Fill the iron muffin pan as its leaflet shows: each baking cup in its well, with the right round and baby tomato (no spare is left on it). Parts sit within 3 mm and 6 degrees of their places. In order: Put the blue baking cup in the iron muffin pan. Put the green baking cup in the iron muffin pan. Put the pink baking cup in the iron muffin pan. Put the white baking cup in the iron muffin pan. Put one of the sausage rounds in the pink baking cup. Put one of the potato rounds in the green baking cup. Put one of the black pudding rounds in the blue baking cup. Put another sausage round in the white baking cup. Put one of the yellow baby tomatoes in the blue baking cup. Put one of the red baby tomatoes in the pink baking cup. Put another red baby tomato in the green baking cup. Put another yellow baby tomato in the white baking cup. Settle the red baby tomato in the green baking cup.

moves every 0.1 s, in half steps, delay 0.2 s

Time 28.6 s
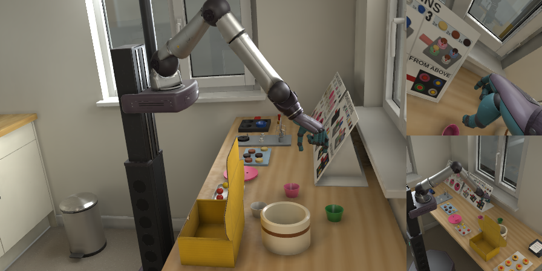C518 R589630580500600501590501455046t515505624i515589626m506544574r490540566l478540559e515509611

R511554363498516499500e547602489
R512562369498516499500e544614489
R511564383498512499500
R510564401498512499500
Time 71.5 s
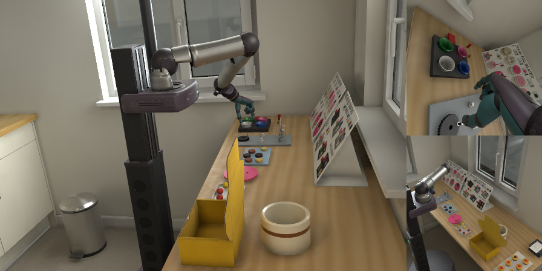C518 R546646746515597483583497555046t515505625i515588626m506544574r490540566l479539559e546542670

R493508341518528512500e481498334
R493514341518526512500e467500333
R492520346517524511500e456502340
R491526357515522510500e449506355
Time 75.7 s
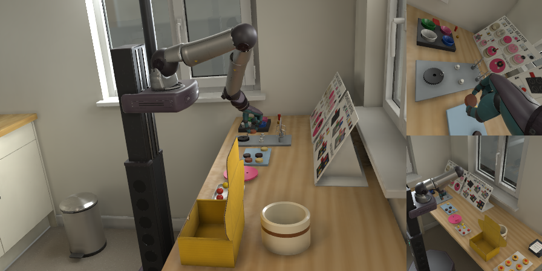C518 R549644710500600499580500560016t515526625i515569625m507544568r490541561l478540555e537526634

R524470601501448498500
R525476604501448498500
R527480608500448500500t501504499
R527484614500448500500
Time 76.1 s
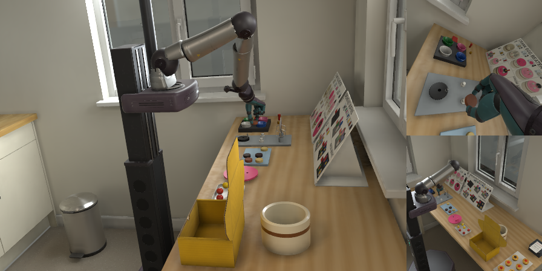C518 R554639728500600500557500582016t515526625i515569625m507544568r490541561l478540555e539518648

R530488623500450500500
R532492633503454500500
R535498640503462500500
R536504644
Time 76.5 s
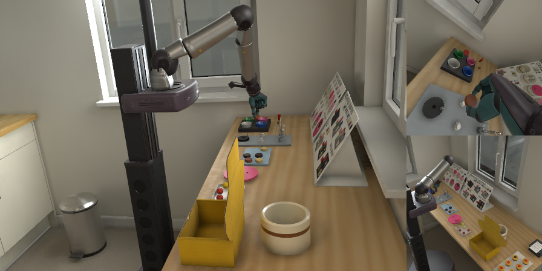C518 R558637744500600499536501593016t515525625i515569625m507544568r490541561l478540555e538515668

R535510645
R534516647e465544656
R534526644e458558653
R535536643e457580644
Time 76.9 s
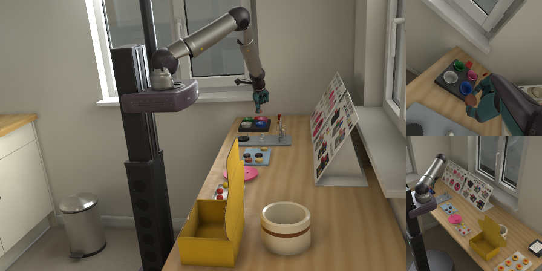C518 R565638766499600500523500597016t515525625i515569625m507544568r490541561l478540555e536519691

R531546632e456596629
R528552616e462608605
R521554593e465606582
R513552567e476598555
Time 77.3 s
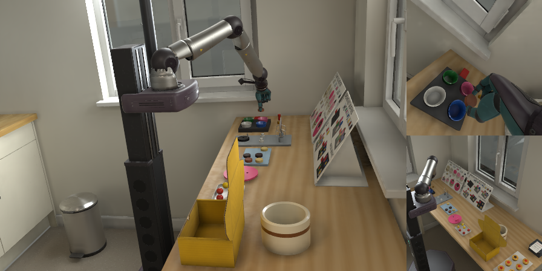C518 R570645788499600500523500597016t515525625i515569625m507544568r490541561l478540555e529532712

R508540542
R502524520
hold
R499502502
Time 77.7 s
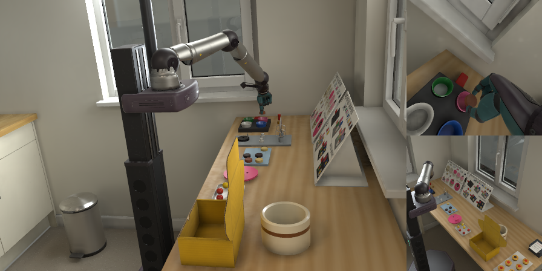C518 R573652799499600500523500597016t515525625i515569625m507544568r490541561l478540555e526544719

hold
hold
hold
R498512496
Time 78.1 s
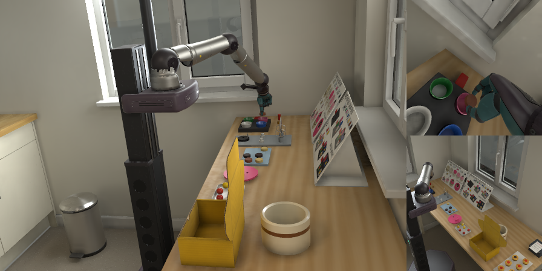C518 R573653800500600500523500597016t515525625i515569625m507544568r490541561l478540555e526545719

R498524496
R498530496
R497528498
Rt502505499i500495499
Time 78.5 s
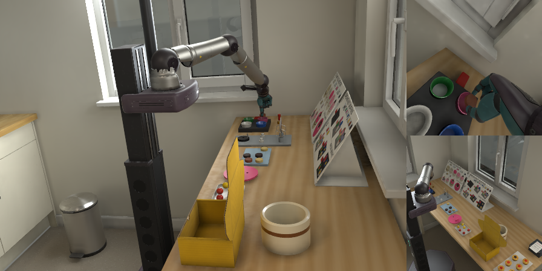C518 R573656800500600500523500597016t515525625i515569625m507544568r490541561l478540555e526548719

hold
R497502498
hold
hold
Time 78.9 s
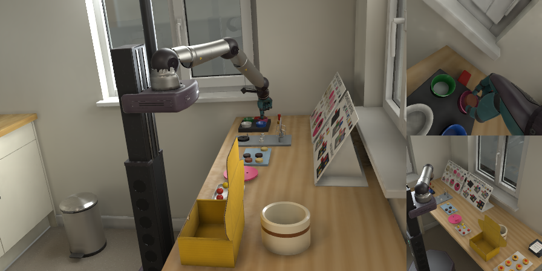C518 R573659800500600500523500597016t517525625i515569625m507544568r490541561l478540555e526550719

hold
Rt499503499i500497499
Rt500501500i500499500
Rt500499500i500501500
Rt500497500i500503500
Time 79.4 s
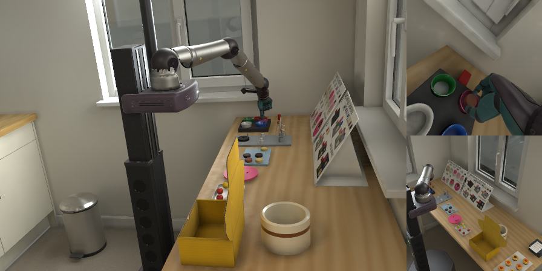C518 R573659800500600500523500597017t516525624i515569625m507544568r490541561l478540555e526550719

Rt500495500i500505500
Rt499493500i500506500m500500502r500500502l500500502
Rt499495500m500500504l500499503
Rm500500505r500500502
